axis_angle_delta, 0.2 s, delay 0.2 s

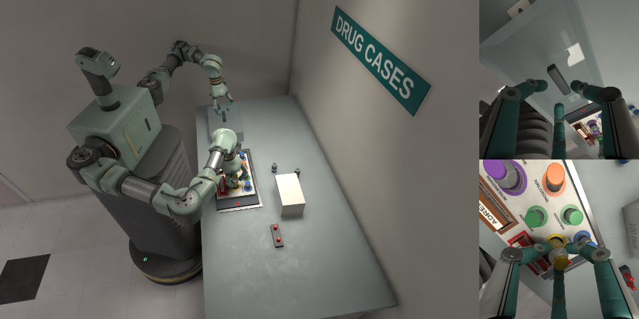R 465 21 79, 11 4 -99, 79 -61 6, 27, tips 0 -23 146, 17 10 146, -19 11 146. L 288 411 127, 11 -8 -99, 92 39 7, 43, tips 0 29 147, 26 -15 147, -26 -15 147. Base. Camera 689 -615 947, -20 64 -74, 97 25 -4

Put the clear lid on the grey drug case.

right position: 0.0 -0.2 0.0; gripper: 1.2; thumb: 0.0 1.0 -0.4; index: -1.0 -0.7 -0.5; middle: 1.3 -0.9 -0.6
left position: 0.0 -0.2 0.0; gripper: 4.4; thumb: 0.0 0.1 0.0; index: 0.0 0.0 0.0; middle: 0.0 0.0 0.0
base: 0.0 0.0 0.0
